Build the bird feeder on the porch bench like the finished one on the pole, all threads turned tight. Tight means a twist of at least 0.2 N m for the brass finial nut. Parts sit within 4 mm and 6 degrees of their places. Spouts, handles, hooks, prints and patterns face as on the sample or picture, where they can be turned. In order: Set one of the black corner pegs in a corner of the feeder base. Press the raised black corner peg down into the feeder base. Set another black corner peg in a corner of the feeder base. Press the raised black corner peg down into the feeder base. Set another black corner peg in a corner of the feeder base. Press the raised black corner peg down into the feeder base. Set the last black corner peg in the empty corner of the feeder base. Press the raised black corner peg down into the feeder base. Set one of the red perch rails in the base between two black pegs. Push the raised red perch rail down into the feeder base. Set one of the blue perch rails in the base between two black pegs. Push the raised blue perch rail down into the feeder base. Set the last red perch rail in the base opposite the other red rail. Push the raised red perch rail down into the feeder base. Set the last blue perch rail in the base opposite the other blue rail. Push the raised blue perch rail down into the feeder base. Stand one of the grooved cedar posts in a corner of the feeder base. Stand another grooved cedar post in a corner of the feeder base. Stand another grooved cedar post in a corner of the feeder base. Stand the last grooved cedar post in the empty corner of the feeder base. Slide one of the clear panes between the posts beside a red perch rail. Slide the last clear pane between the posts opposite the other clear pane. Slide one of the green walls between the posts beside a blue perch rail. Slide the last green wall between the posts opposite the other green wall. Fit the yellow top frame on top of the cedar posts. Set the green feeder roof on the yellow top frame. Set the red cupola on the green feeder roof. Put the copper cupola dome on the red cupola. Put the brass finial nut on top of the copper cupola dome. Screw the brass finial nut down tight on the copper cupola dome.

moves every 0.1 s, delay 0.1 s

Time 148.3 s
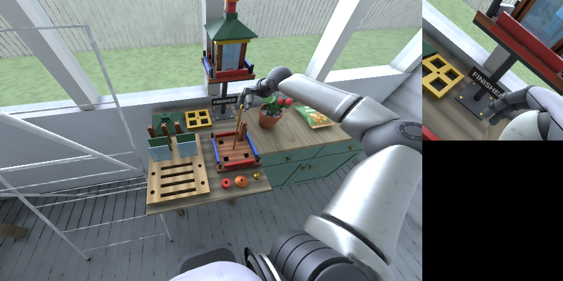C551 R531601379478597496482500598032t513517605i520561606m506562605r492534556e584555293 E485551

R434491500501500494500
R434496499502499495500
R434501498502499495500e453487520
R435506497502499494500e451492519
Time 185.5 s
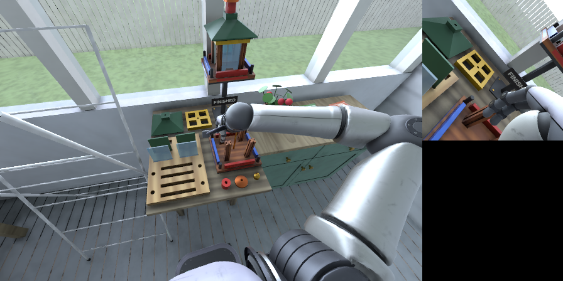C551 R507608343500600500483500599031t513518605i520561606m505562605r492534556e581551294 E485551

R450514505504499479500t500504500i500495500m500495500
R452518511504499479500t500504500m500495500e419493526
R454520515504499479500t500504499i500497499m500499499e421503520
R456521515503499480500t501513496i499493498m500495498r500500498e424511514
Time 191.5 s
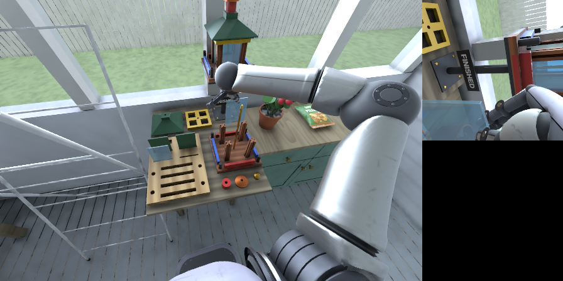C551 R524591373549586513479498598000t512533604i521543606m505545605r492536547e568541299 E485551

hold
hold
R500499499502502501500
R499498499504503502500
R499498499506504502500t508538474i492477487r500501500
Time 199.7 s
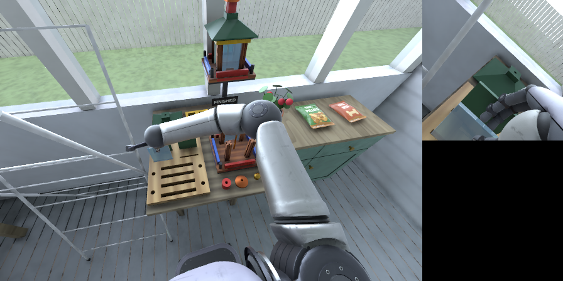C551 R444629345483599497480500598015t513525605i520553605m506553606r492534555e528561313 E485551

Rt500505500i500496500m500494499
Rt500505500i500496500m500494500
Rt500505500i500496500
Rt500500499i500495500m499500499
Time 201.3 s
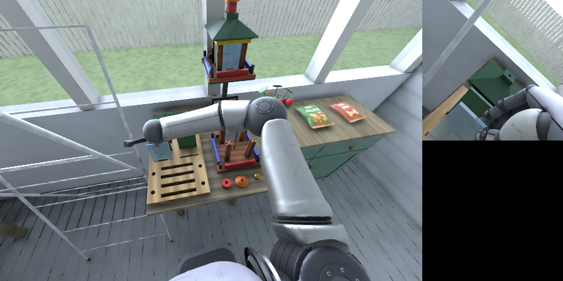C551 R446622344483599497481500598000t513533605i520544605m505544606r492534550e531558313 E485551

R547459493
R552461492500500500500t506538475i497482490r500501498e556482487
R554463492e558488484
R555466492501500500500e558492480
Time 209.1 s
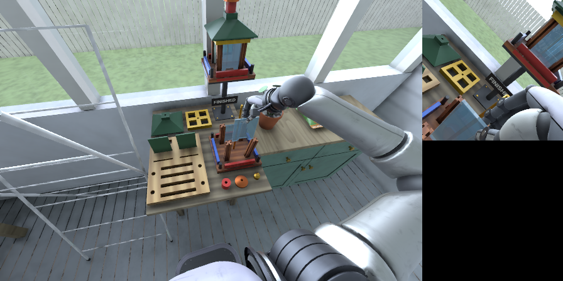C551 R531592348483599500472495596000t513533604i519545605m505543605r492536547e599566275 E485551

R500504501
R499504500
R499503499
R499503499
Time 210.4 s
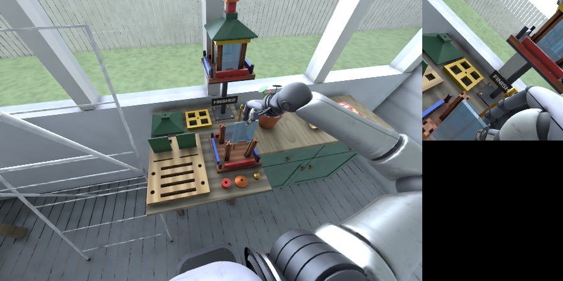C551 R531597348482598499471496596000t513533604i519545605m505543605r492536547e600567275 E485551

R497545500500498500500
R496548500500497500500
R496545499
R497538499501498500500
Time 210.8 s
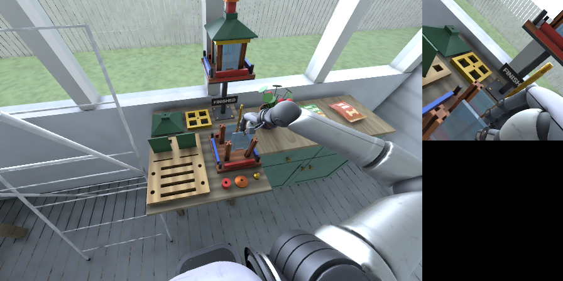C551 R530612348482598498468496595000t513533604i519545605m505543605r492536547e600570275 E485551

R498528499
R499519499t500528486i498487494m499483489
R499510500t499510497i500495499m500494497
Rt500499500i500501500m500501500
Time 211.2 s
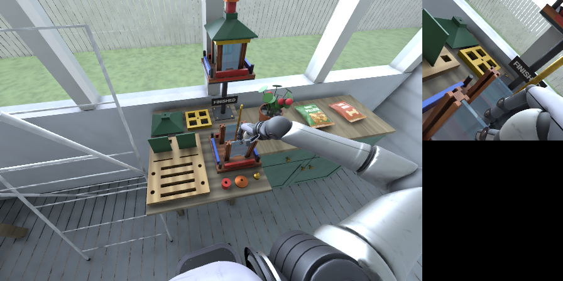C551 R530624348482598498467495594000t513533605i519545605m505543605r492536547e599571275 E485551

Rt500498500i500502500m500502500
Rt500498499i500503499m500503499
Rt500497500i500504500m500504500
Rt499493499i500508500m500509500r500499504
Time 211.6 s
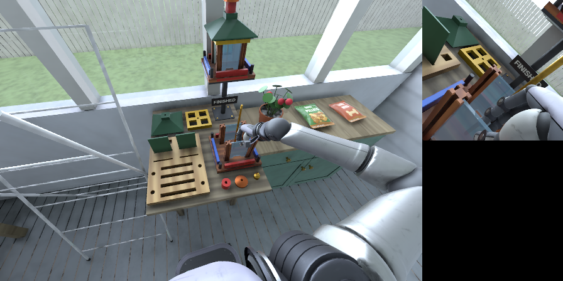C551 R530625348481598499467495594004t513530605i519547605m505545605r492536547e599571276 E485551

R499499499t499495500i500506501
Rt500497500i501503500m500505500r500499504
Ri501500500r500499505
R499498500
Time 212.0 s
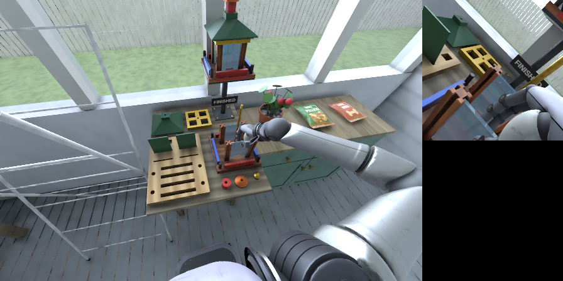C551 R530625348481598499467495594017t512525604i519554605m505553605r492535550e599571276 E485551

R499493500r500499504
R499486499
R500477495
R501470490
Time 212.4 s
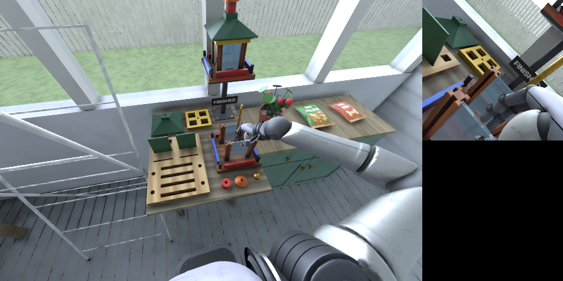C551 R530623348482598499467495594017t513524605i520554605m505554605r492534555e599571275 E485551

R496471482
R488475477500500499500
R471483477499502498500
R456489482499503496500
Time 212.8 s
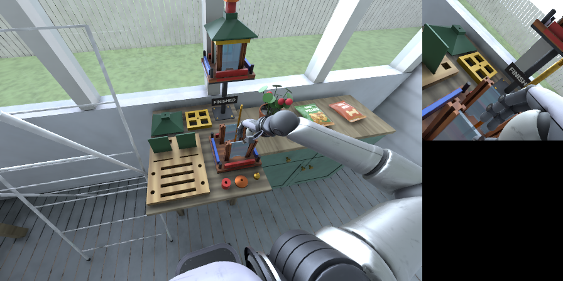C551 R528613343482598499467495594017t513525605i520554605m505554605r492534555e601572272 E485551

R443494489500504495500
R438497495500504495500e461464552
R436500500500504495500e451466554
R436502503500504495500
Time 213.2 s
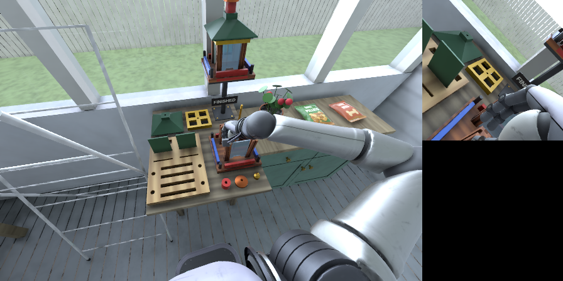C551 R511610338487599499471497596017t513525605i520554605m505554605r492534555e593561285 E485551

R437503507500504495500
R438503511501504495500
R440505518501504495500
R444508524501504495500e434496527
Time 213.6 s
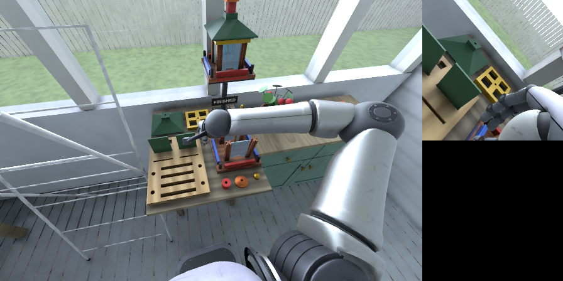C551 R490611341494600499476499597017t513525605i520554605m505554605r492534555e571551302 E485551

R454511533500503496500e442505521
R466514540500503497500e453512516
R481516541
R492517536
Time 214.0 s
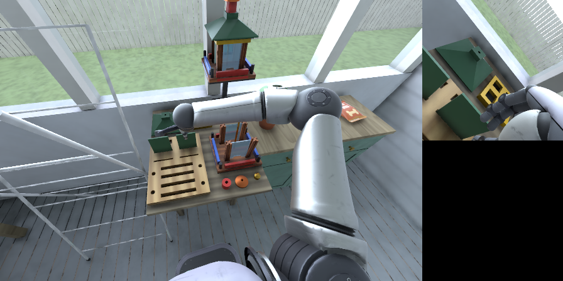C551 R473615352499600499480501598017t513525605i520554605m505554605r492534555e550551310 E485551

R500515525
R502512514
R501507505
R500504501
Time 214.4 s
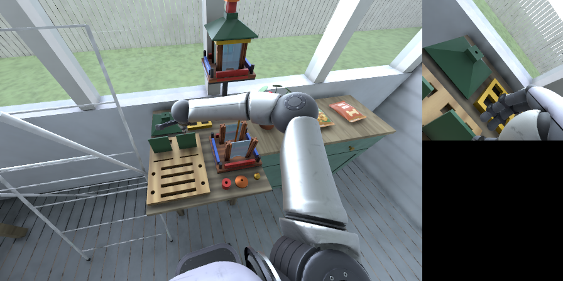C551 R471621362500600499481501598017t513525605i520554605m505554605r492534555e544556312 E485551

hold
hold
R500499499
hold
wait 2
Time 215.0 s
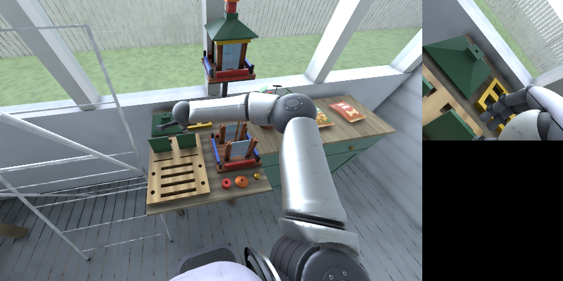C551 R471622362499600500481500598017t513525605i520554605m505554605r492534555e544556313 E485551

R500498499
hold
R500499498
hold
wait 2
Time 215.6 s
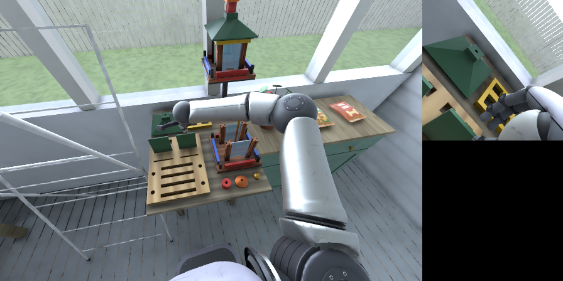C551 R471622362499600500481500598017t513525605i520554605m505554605r492534555e544556313 E485551

R500506500
R500514500
R499519500501499499500
R499518499
R499512499
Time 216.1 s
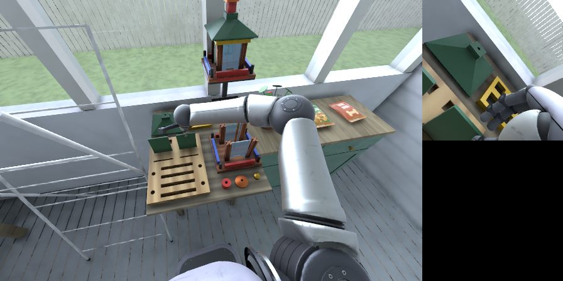C551 R471626363500600500480500598017t513525605i520554605m505554605r492534555e543558313 E485551

R500505499500500500500
hold
Rt500505500i500496500m500496500
Rt500506500
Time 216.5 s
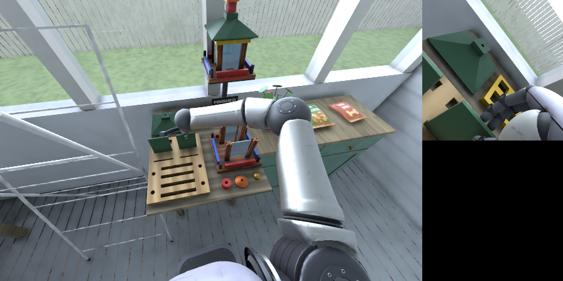C551 R471629363500600500480500598017t513525605i520554605m505554605r492534555e543559313 E485551

Ri500495500m500495500
Rt500505500i500495500m500495500
Rt500505500i500495500m500495500
Rt500505500i500495500m500495500
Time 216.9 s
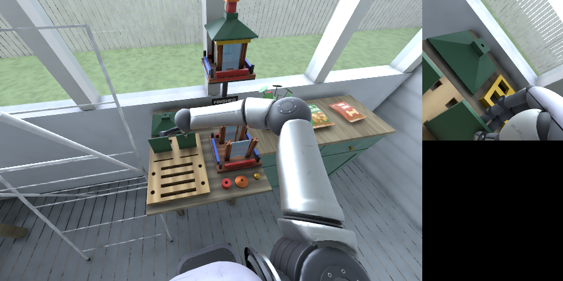C551 R471629363500600500480500598006t513530605i520548605m505548605r492534555e543559313 E485551

Rt500501500m500499500
Rt501516493i498493497m500494496r500500499
R499500499t504531483i496487493m499487492r500500497
Rt506539474i495482489m498482488
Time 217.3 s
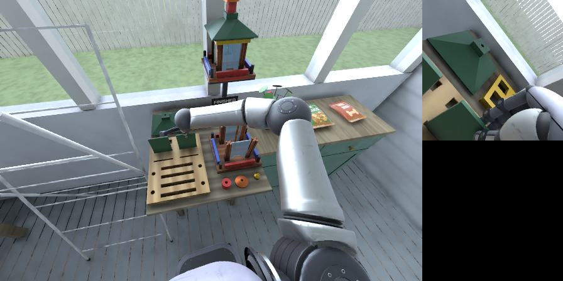C551 R471629363500600500480500598001t513532605i520545606m505546605r492534555e543559313 E485551

R499498499t506537476i496481490
R499492498i497480489r500500498e502500500
R499484499i496481490r500500498
R501472499500498500500r500500498
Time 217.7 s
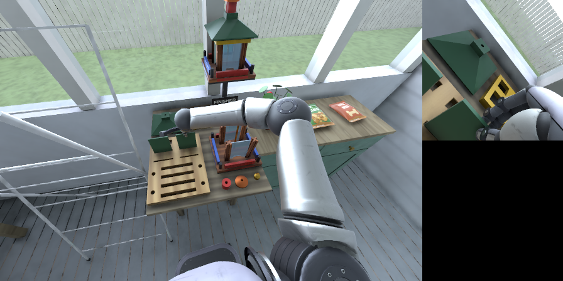C551 R471628363500600500480500598000t513534604i520546605m506546605r492534552e543559313 E485551

R503461501500496500500
R507454503500490500500i496480490r500500498
R511452506500485500500e523486492
R517455510500481500500e527492492
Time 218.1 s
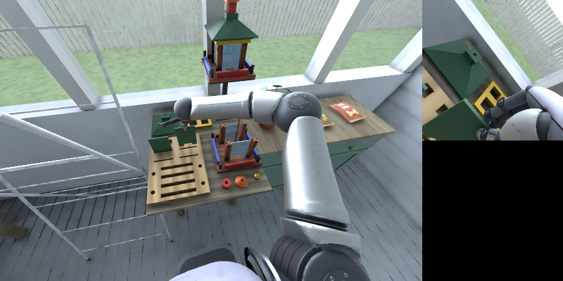C551 R472617363500600500475500597000t513535604i519546605m506546605r492534550e546554312 E485551

R523460513501479500500r500501498e529497492
R528466515501478501500e529500492
R531471515500477501500e528506493
R534475515500477500500
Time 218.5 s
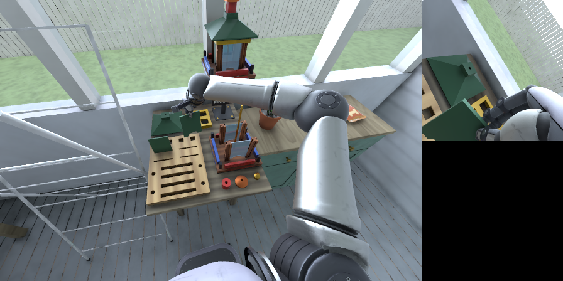C551 R480602368500600501452499588000t513534604i520546605m506546605r492534548e556552309 E485551

R536478515500477500500r500501499
R538481514501478500500
R539483513501478500500
R540484511501478500500
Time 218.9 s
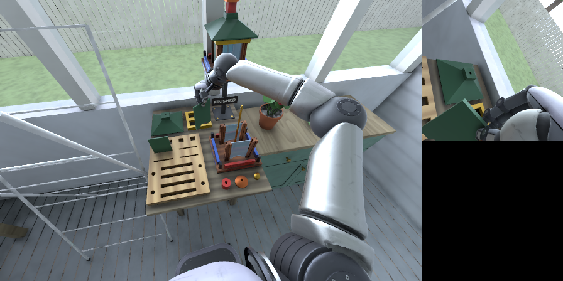C551 R493594373499600500430499571000t513534604i520546605m506546605r492535547e564555307 E485551

R541484509501477500500
R542485507500477500500
R542486505500477500500
R542487503500478500500e498506502
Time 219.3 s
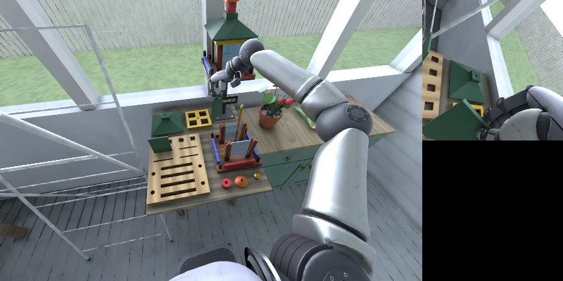C551 R507589377498600500413498550000t513534604i520546605m506546605r492536547e568557306 E485551

R543488501501478500500e496506504
R543488499501478500500
R543489496501477500500
R542491490500477500500
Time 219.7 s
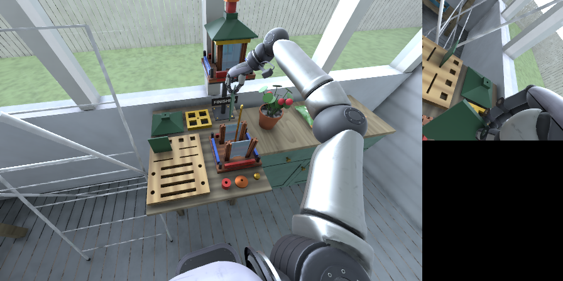C551 R523585378497600500403497525000t513534604i520546605m506546605r492536547e567559306 E485551

R540493484500478500500
R532499475500478500500
R522505468501480500500
R509514466500484499500
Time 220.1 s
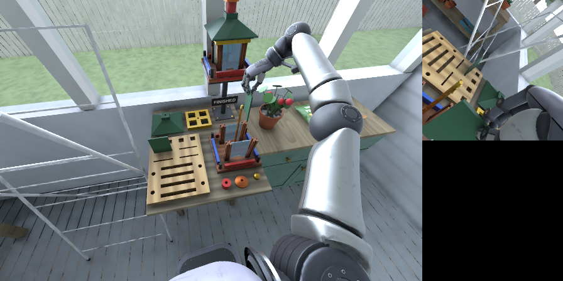C551 R537583374497600499400497497000t513534604i520546605m506546605r492536547e566558307 E485551

R500520469500489499500
R496522479500494500500
R496518489500497500500
R498511496
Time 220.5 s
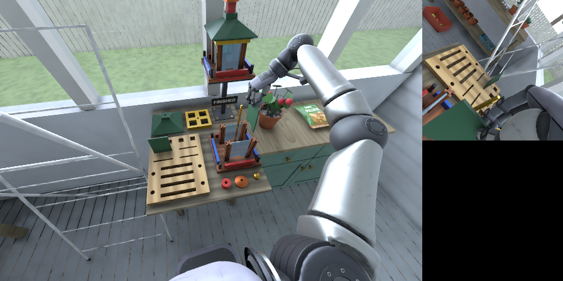C551 R539589364497600500402497481000t513534604i520546605m506546605r492536547e577562301 E485551

hold
hold
hold
hold
hold
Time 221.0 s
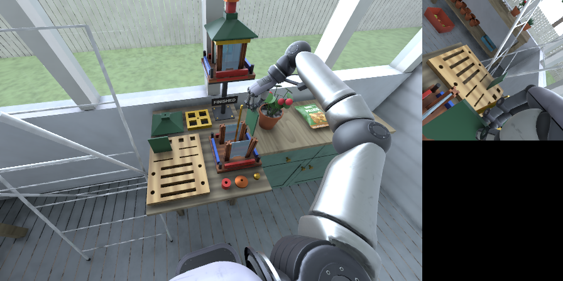C551 R539592363497600499402497480000t513534604i520546605m506546605r492536547e578563300 E485551

R498499499
hold
R498499499
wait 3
R501500499500497501500
R503501499499495502500
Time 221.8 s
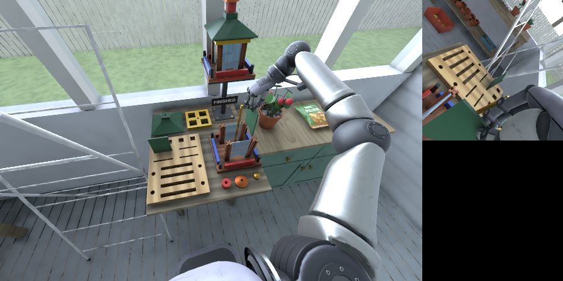C551 R539592363497600499402497480000t513534604i520546605m506546605r492536547e578563300 E485551

R504501499499493502500
R504501499499493501500
R502500499499495501500
R500501499
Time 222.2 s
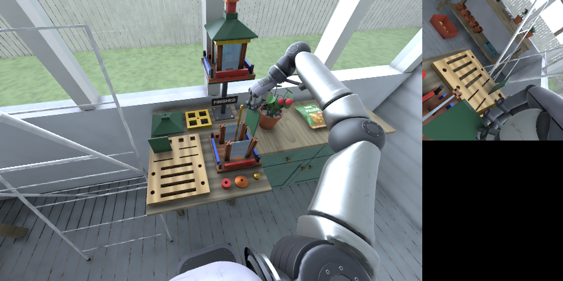C551 R540593363495600498404495473000t513534604i520546605m506546605r492536547e576564302 E485551

R500501499500499500500
R500502499
R500502499
R499502499t506535477m498481488r500501500
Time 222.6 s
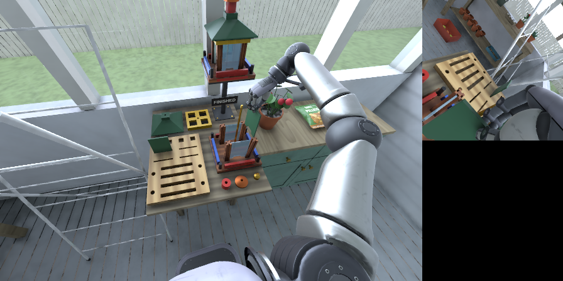C551 R541593363495600497405494471000t513534604i520546605m506546605r492536547e575564302 E485551

R499503499
R499504499
hold
hold
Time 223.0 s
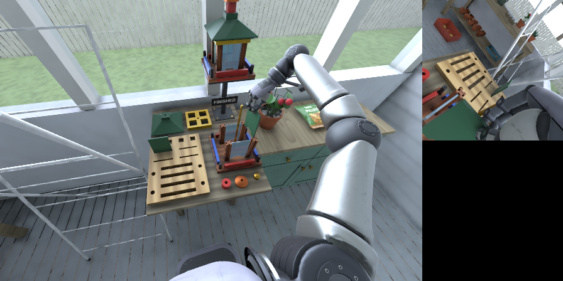C551 R541595363495600497405494471000t513534604i520545605m505546605r492536547e576564302 E485551

R499500499
hold
hold
R499506499500501500500
R499514499500502500500
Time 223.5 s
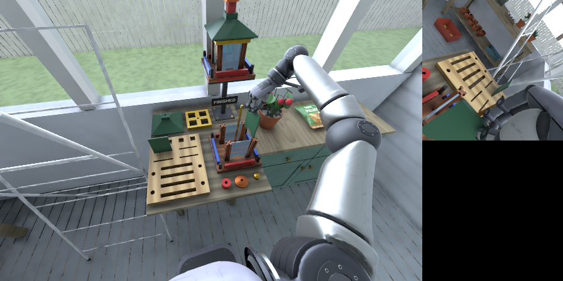C551 R541595363495600498405494471000t513534604i520545605m505546605r492536547e576564302 E485551

R498526499500503500500
R498536499500504500500e508517496
R497545499500505499500
R497548499500505499500
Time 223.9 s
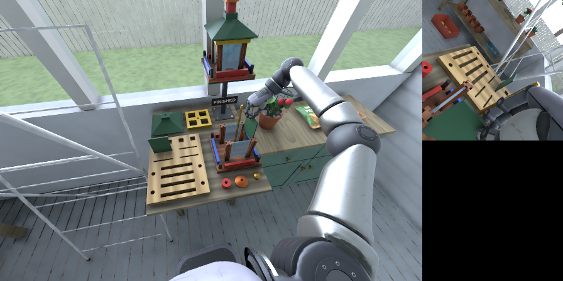C551 R540605363495600497403494475000t513534604i520545605m505546605r492536547e578567301 E485551

R497545499500505499500
R498538498501504500500
R498527499501503500500
R498518499t504528485i496485493m499486492
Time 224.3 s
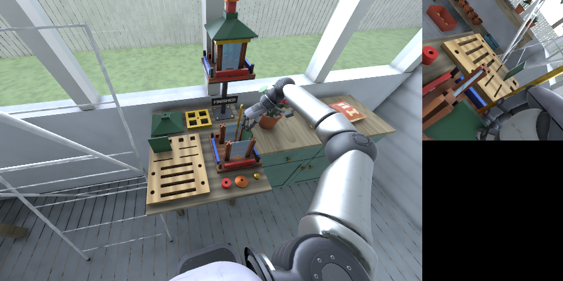C551 R540621363495600498402495480000t513534604i520545605m505546605r492536547e580573300 E485551

R499509499500501500500t501510497i499495498m500495498
Rt500499500i499501500m500501500
Rt499499499i496503500m500502500
Rt500498499i499503500m500503500
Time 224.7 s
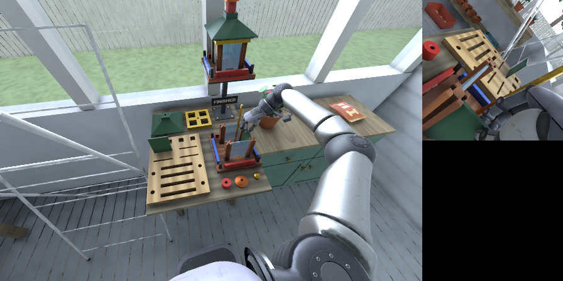C551 R539624363495600498402495481002t513532605i521547605m505547605r492536547e580575300 E485551

R499500500t500497500i500504500m500504500
Rt500493500i500506500m499507500r500499504
Rm500505500r500497505
Rt500496500r500498506
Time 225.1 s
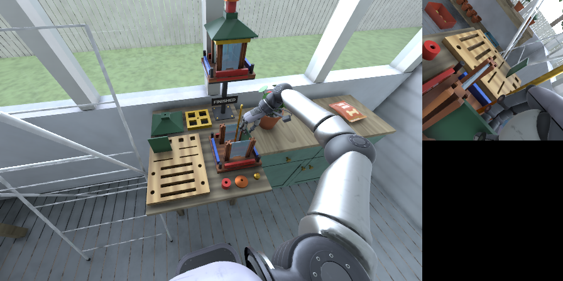C551 R539625363495600498402495481012t513528604i520552605m505552605r492536548e580575300 E485551

Rr500499505
R499498499r500500504
R499493499
R500486500
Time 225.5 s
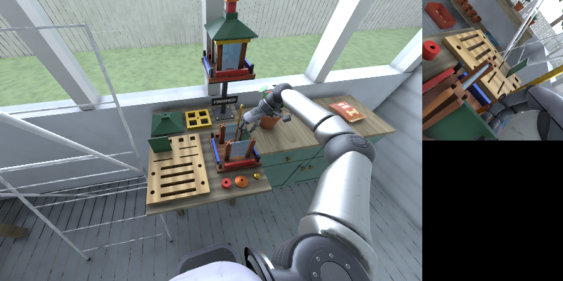C551 R539624363495600498402495481016t513525604i520554605m505554605r492534555e580575300 E485551

R502480503500501500500
R504475507500502500500
R501471514500505500500
R496468520499508500500
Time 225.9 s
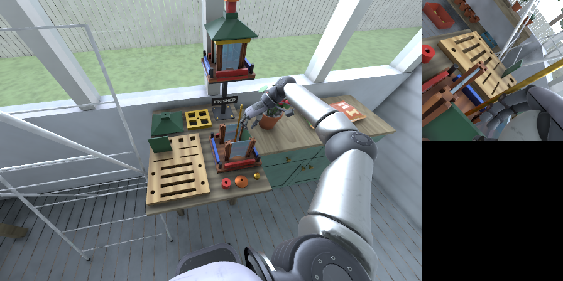C551 R540617365495600498402495483016t513525604i520554605m505554605r492534555e579573300 E485551

R483470521498513500500
R470475518498517500500e486493509
R459482513498520501500e493496504
R454488508498521501500e497496501
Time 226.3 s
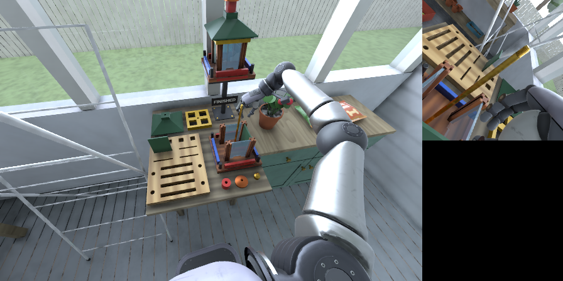C551 R534608372495600496400495499016t513525604i520554605m505554605r492534555e573569304 E485551

R451493504498522501500e499498501
R450496502498522501500e498495501
R449497500498521501500e495495503
R450499499498521501500e494493502
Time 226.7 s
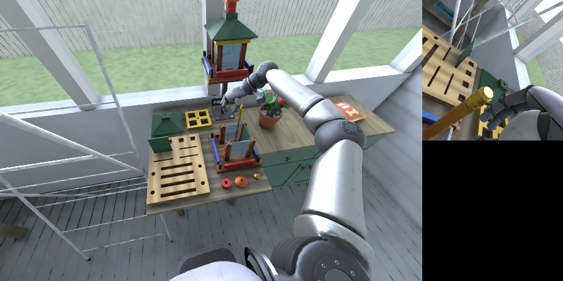C551 R517606374493600495404494526016t513525604i520554605m505554605r492534555e572568305 E485551

R450500498498521501500e492494503
R450501497498522501500
R450502496498522501500
R450502495498522502500
